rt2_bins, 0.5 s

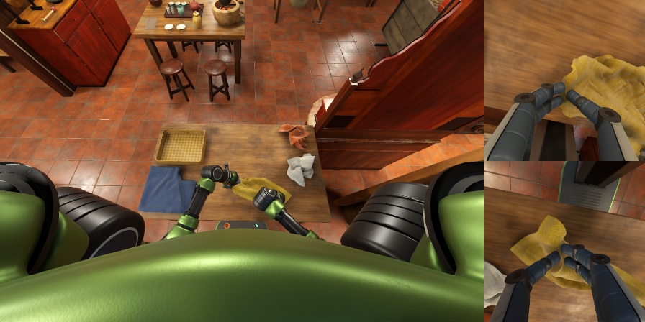R 237 -159 925, 0 0 -100, -26 97 0, 1, tips 0 -14 145, 12 2 147, -12 6 147. L 342 59 924, 0 -1 -100, 18 -98 1, 2, tips 0 11 145, 12 -6 147, -12 -8 146. Base. Head 0 66. Camera 91 0 1813, 41 0 -91, 0 -100 0

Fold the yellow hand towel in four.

0 162 129 176 128 128 158 255 128 128 128 128 128 128 128 128 128 137 138 177 127 128 156 255 128 128 129 128 128 128 128 128 128 128 128 128 128 128
